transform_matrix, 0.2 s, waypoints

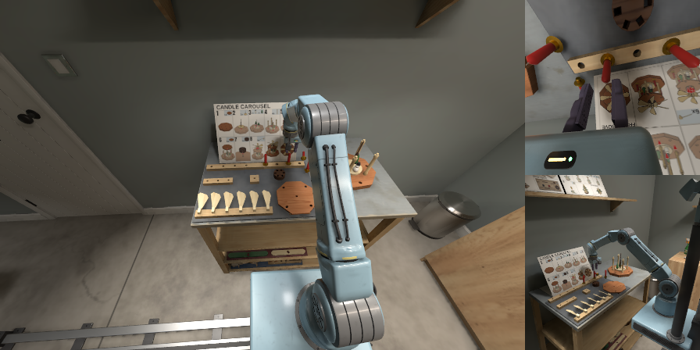R 680 27 121, -1 0 -100, 0 100 0, 29. Base. Camera 20 181 661, 68 -3 -73, -5 -100 0
matrix: -1.000 0.000 -0.014 0.680 0.000 1.000 -0.003 0.027 0.014 -0.003 -1.000 0.121; gripper: 0.029
base: 0.000 0.000 0.000

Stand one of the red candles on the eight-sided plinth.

matrix: -1.000 0.000 -0.012 0.680 0.000 1.000 -0.002 0.026 0.012 -0.002 -1.000 0.121
